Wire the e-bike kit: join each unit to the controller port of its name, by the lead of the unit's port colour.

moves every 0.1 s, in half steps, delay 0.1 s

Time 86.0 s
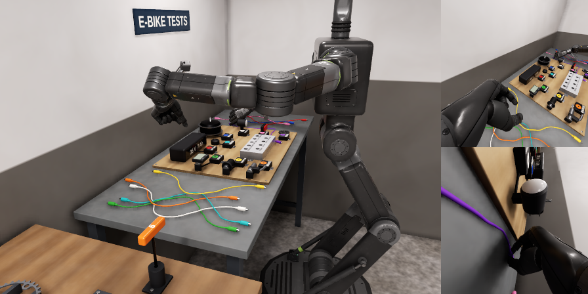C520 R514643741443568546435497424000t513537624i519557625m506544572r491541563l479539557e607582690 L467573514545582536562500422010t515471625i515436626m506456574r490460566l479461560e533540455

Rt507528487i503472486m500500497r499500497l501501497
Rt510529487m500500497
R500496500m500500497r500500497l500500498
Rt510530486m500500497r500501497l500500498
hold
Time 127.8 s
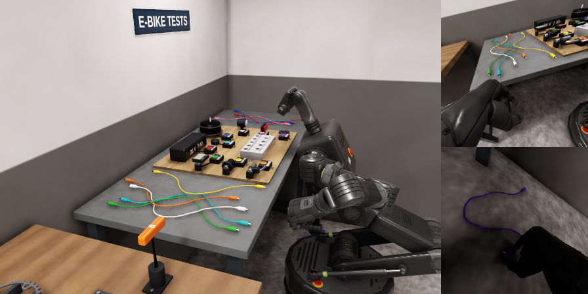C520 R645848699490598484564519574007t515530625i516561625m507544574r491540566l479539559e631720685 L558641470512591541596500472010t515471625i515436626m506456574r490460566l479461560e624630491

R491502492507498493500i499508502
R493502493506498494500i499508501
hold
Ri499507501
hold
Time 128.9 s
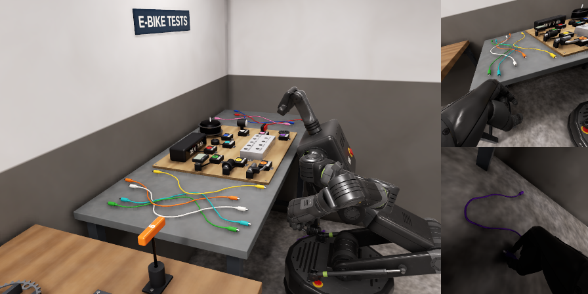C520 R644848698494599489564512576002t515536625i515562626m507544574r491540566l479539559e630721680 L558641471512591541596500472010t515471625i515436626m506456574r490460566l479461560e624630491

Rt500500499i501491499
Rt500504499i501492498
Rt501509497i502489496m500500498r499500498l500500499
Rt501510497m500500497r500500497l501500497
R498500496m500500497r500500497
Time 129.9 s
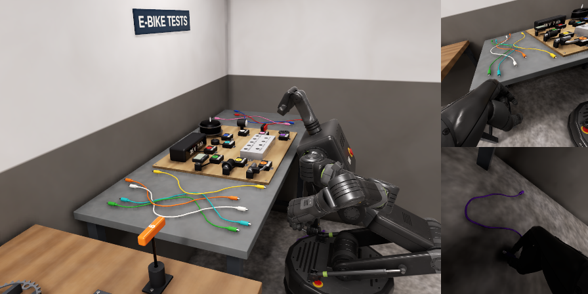C520 R644848698494599489564513575000t515537625i516558626m507544568r491540560l479539554e630720681 L558641470512591541596500472010t515471625i515436626m506456574r490460566l479461560e624630491

R500498500
R500494500
R499488502m500501498r499501499l500501499
R499480502
R500472500
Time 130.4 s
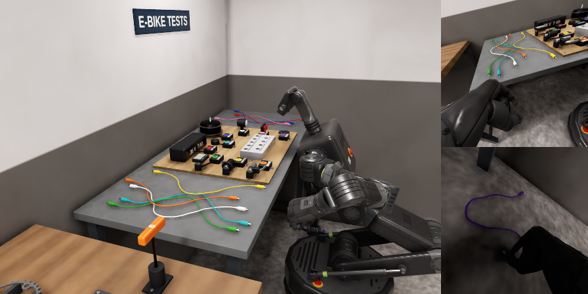C520 R643846698494599489564513576000t515541623i517553625m507545564r490542558l479541553e628719689 L558641471512591541596500472010t515471625i515436626m506456574r490460566l479461560e624630491

R502462501i501495499r500501499
R502458501
R500464500t500501501i500498501m499499510r500498508l500498507
hold
Rt500503501r500499507
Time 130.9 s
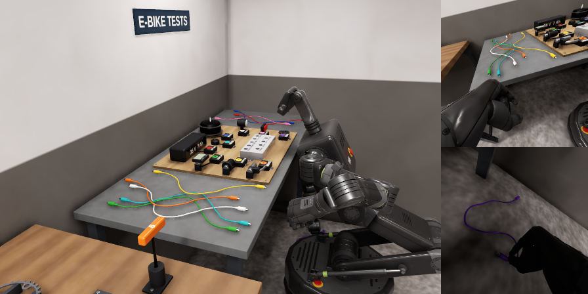C520 R644838698494599489564513575000t515540624i517553626m506543572r490540564l478539558e624714702 L558641471512591541596500472010t515471625i515436626m506456574r490460566l479461560e624630490

Rt500504499i500495499m500500502r500500502
R500500500t503498500i500502501m500500499r500500499l501500500
Rt503498500r500500499
Rt503498500i500502501
Rt503498500
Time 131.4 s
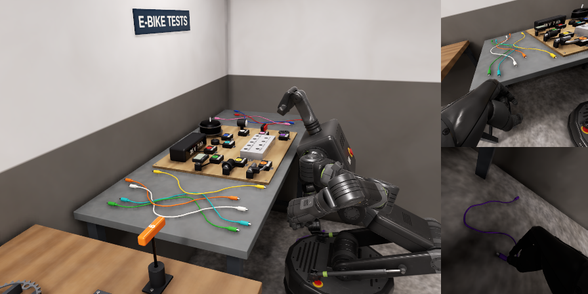C520 R644838698494599488564513575000t517538625i517553626m506544573r490540565l479539559e624714702 L558641471512591541596500472010t515471625i515436626m506456574r490460566l479461560e624630491

Ri501502501
Rt502498499i500502500
Rt502498500
Rt502497500i501502501
Ri500502500
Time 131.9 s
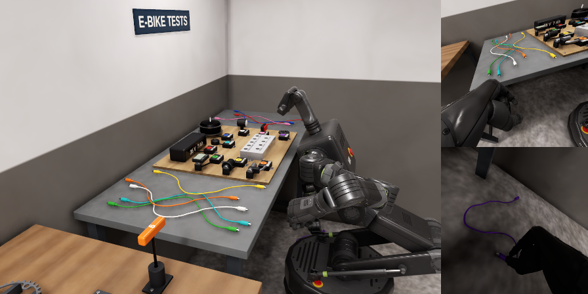C520 R644838698494599488564513575000t521535625i517552626m506544573r490540565l479539559e624714702 L558641471512591541596500472010t515471625i515436626m506456574r490460566l479461560e624630491

Rt501498500i500502500
Rt501499500i500502500
Rt501499500
Rt501499500
Rt499502500i501502500
Rt501502500
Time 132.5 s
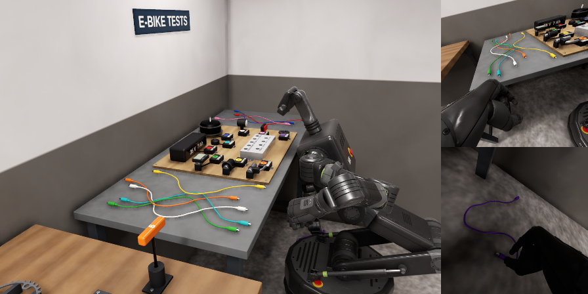C520 R644838698494599488564513575002t522533625i518556626m506544573r490540565l479539559e624714702 L558641471512591541596500472010t515471625i515436626m506456574r490460566l479461560e624630491

Rt501502500
Ri501502500
hold
Rt501500500
Ri501500500
hold
hold
Rt501500500i501499500
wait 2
R500498500t504500500
hold
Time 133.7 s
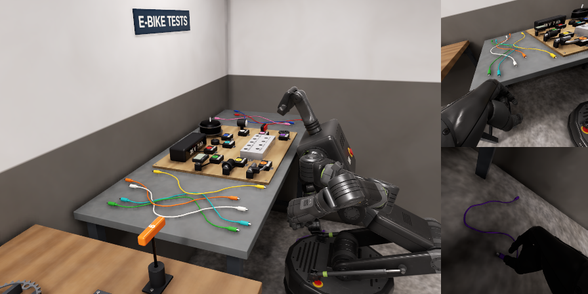C520 R644838698494599488564513575001t525535625i521558626m506544573r490540565l479539559e624714702 L558641471512591541596500472010t515471625i515436626m506456574r490460566l479461560e624630490

Rt504500500
Rt503500500
Rt503500500
hold
Rt502500500
Rt502500500
hold
Rt502500499
hold
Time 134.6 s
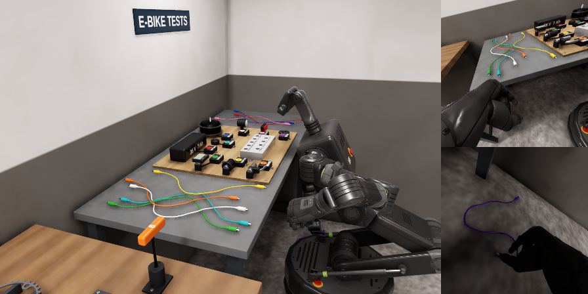C520 R644838698494599488564513575001t534535624i521558626m506544573r490540565l479539559e624714703 L558641471512591541596500472010t515471625i515436626m506456574r490460566l479461560e624630491

Rt502500500
hold
Rt502500500
hold
Rt502500499
hold
Rt502499500
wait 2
Rt501507498i500494498
Rt501507498
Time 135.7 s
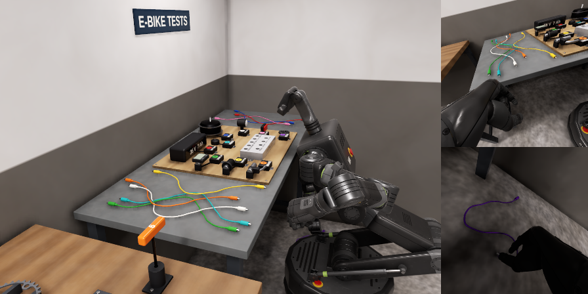C520 R644838698494599488564513575000t538535624i521556626m506544573r490540565l479539559e624714703 L558641471512591541596500472010t515471625i515436626m506456574r490460566l479461560e624630490

hold
Rt501502500i500497499
Ri500498499
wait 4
Rt501500500i500499499
hold
Ri500498499
Rt501500499i499498498
hold
Ri500498499
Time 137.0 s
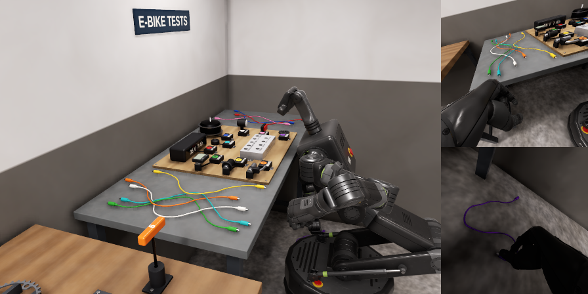C520 R644838698494599488564513575000t541541622i520547621m506544573r490540565l479539559e624714703 L558641471512591541596500472010t515471625i515436626m506456574r490460566l479461560e624630490

Rt501500500i500498499
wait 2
R500500500500516504500
R499502497500532507500
R499502497499542509500
R500502496498542511500
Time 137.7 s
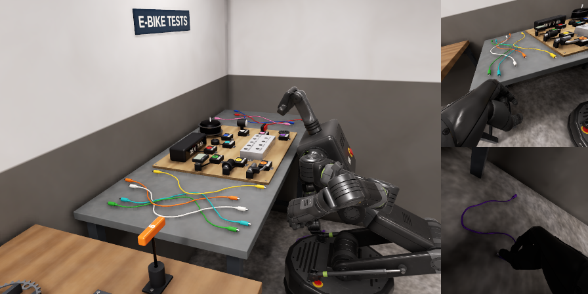C520 R643838698490599490573515566000t542541622i520545620m506544573r490540565l479539559e625713704 L558641471512591541596500472010t515471625i515436626m506456574r490460566l479461560e624630491

R501500498498542511500
R500500496498542511500
R499500497499542509500
R500502496498542511500
R500502496498542511500
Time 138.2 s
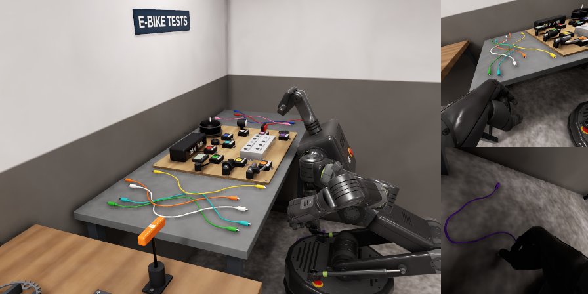C520 R643838697478597494590522537000t542541622i520545620m506544573r490540565l479539559e628712707 L558641471512591541596500472010t515471625i515436626m506456574r490460566l479461560e624630491

R499502497498540511500
R499502494499540509500
R498502496499542509500
R499500497500542512500
R499500497500542512500
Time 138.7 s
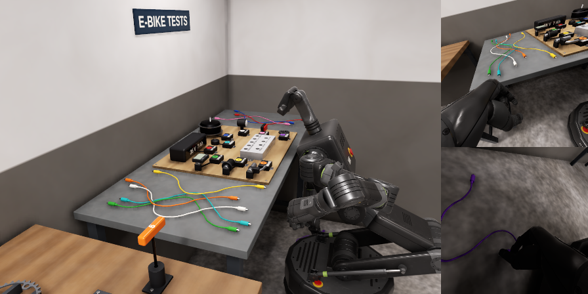C520 R642839696470595503595530504000t542541622i520545620m506544573r490540565l479539559e633711709 L558641470512591541596500472010t515471625i515436626m506456574r490460566l479461560e624630490

R499502494498540511500e513496506
R496502495498540511500
R499502494498540511500
R499500494498542511500
R497502493498542511500
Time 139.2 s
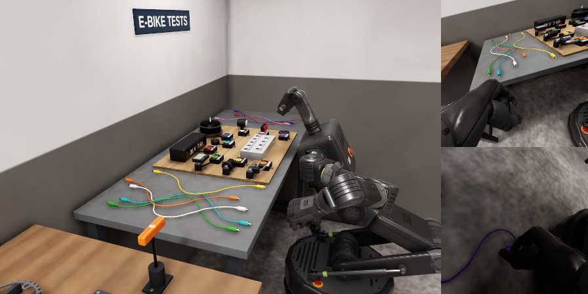C520 R641839696464592514588538472000t542541622i520545620m506544573r490540565l479539559e637710709 L558641471512591541596500472010t515471625i515436626m506456574r490460566l479461560e624630491

R498502496499542509500
R498502496498542511500
R498500496498542511500
R499502494498540511500
R496502495499538509500
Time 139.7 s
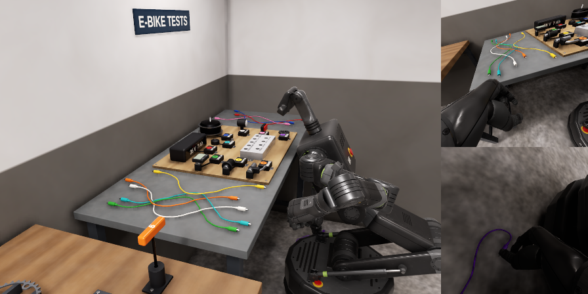C520 R641839695464590526569544443000t542541622i520545620m506544573r490540565l479539559e643710709 L558641471512591541596500472010t515471625i515436626m506456574r490460566l479461560e624630491

R499502497500526507500
hold
R500500500
hold
hold
hold
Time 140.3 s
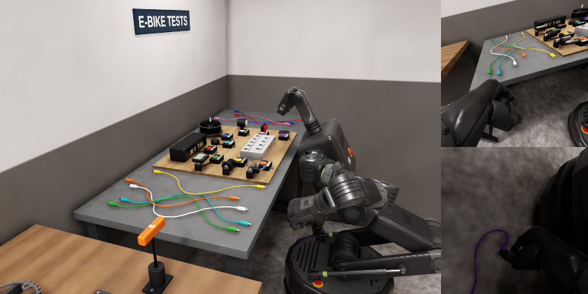C520 R641840695464588531558547433000t543541622i520547621m506544573r490540565l479539559e646710707 L558641471512591541596500472010t515471625i515436626m506456574r490460566l479461560e624630491

Ri500502501
Rt501500500
hold
hold
Rt501500500
hold
hold
Rt501500499
hold
hold
Rt501500500
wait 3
Rt501500500
R500498500
hold
Rt501500500
hold
hold
R500510496496504502500t501500499
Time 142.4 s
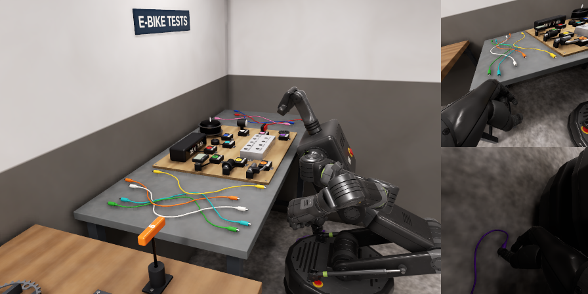C520 R641840695464588531558547433000t546541621i520547621m506544573r490540565l479539559e646710708 L558641471512591541596500472010t515471625i515436626m506456574r490460566l479461560e624630491

R503522492493508503500
R497528493492510505500
R492518505t501500500
hold
R502500501500502500500
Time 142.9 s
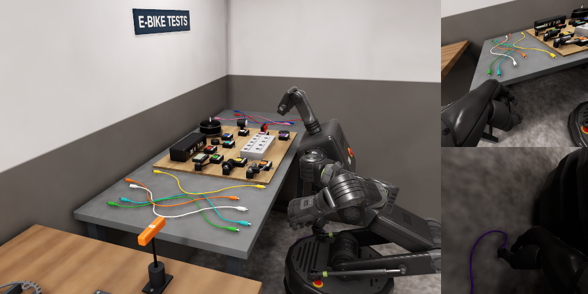C520 R640844694464588530553546429000t548541620i520547621m506544573r490540565l479539559e635713704 L558641470512591541596500472010t515471625i515436626m506456574r490460566l479461560e624630491

hold
Rt501500500
hold
hold
R506508499
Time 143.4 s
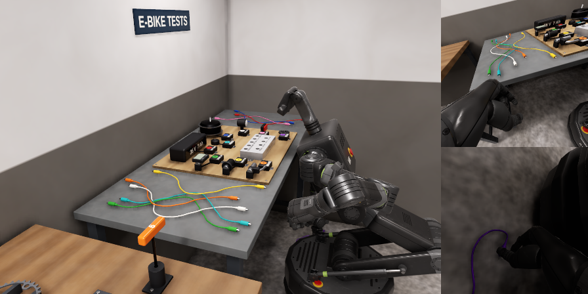C520 R640844694464588530552546428000t549541620i520547621m506544573r490540565l479539559e636713704 L558641470512591541596500472010t515471625i515436626m506456574r490460566l479461560e624630491

R504516500t501500499
R501522503
R498520503
R499518502
R500514500t501500500
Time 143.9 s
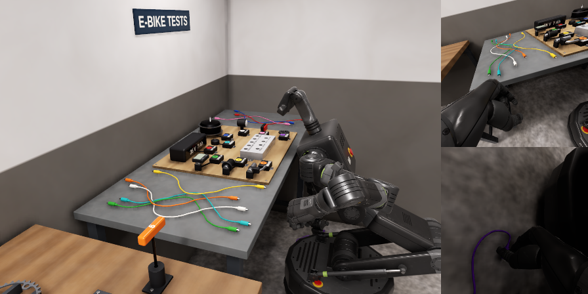C520 R640848694463588530552546428000t550541619i520547621m506544573r490540565l479539559e631718693 L558641471512591541596500472010t515471625i515436626m506456574r490460566l479461560e624630491

R498508499
R498504499500500500500
hold
hold
Rt501500500
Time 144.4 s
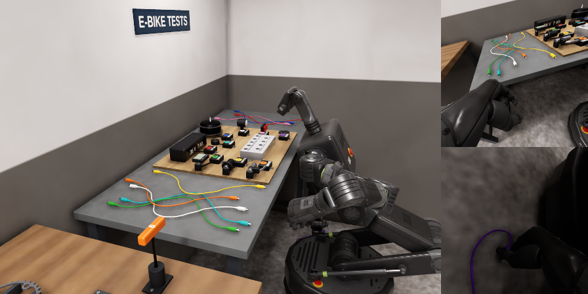C520 R640849694463588530553546428000t551541619i520547621m506544573r490540565l479539559e633719687 L558641471512591541596500472010t515471625i515436626m506456574r490460566l479461560e624630491

hold
hold
Re510502488
R500502500
Re516504479
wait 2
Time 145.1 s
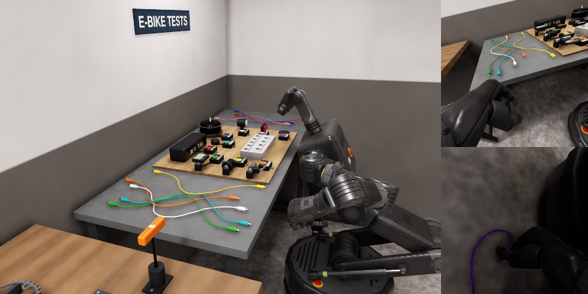C520 R640850694463588530553546428000t551541619i520547621m506544573r490540565l479539559e635720684 L558641471512591541596500472010t515471625i515436626m506456574r490460566l479461560e624630491

hold
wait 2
Rt490500502
hold
Rt490500502
Rt490500502
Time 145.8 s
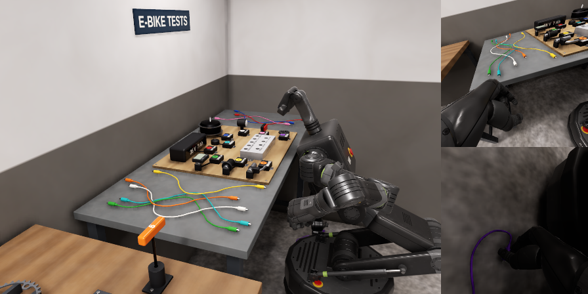C520 R640850694463588530553546428000t544540621i520547621m506544573r490540565l479539559e635720684 L558641471512591541596500472010t515471625i515436626m506456574r490460566l479461560e624630491

Rt490501502i501500501
Rt490502502
Rt490504501
Rt490505500
Rt490507499i500499499
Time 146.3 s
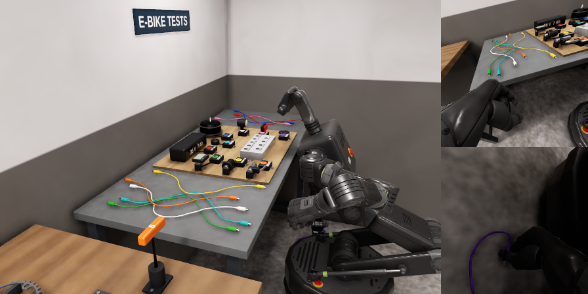C520 R640850694464588530553546428000t542539623i521547622m506544573r490540565l479539559e635720684 L558641470512591541596500472010t515471625i515436626m506456574r490460566l479461560e624630491

hold
hold
hold
R504496505e489494528
R507490504500500500500
R509482504501500498500
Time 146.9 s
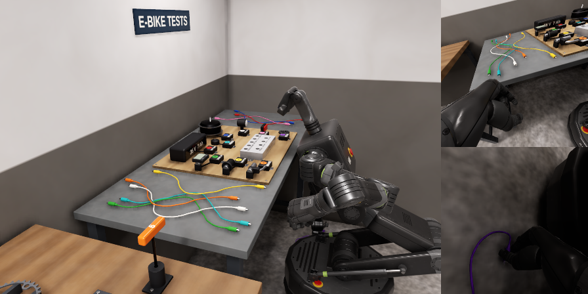C520 R641849695464588530553546429000t541540622i521549622m506544573r490540565l479539559e634719689 L558641471512591541596500472010t515471625i515436626m506456574r490460566l479461560e624630491

R500474496
R496466495498500499500
R493460493
R495458497
R494452501498498503500e589460543
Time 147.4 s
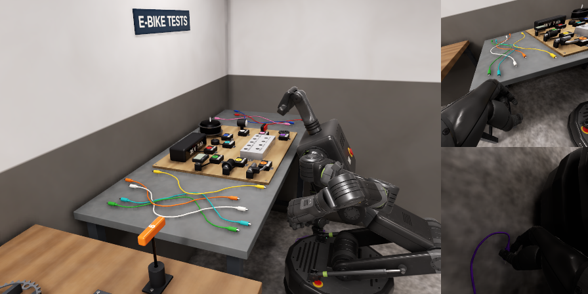C520 R641842693465589530553545428000t541540622i521550622m506544573r490540565l479539559e642711707 L558641471512591541596500472010t515471625i515436626m506456574r490460566l479461560e624630491

R492448505e582460536
R495454504501500503500e563466528
R493466503e537476519
R499480502e520486510
Re508494503
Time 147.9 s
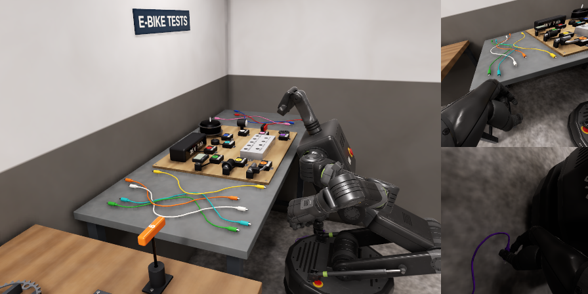C520 R640832694463588530553546429000t541540622i521550622m506544573r490540565l479539559e655704713 L558641471512591541596500472010t515471625i515436626m506456574r490460566l479461560e624630490

hold
hold
R500500500
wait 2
R517490504498502499500
R537478509497506498500
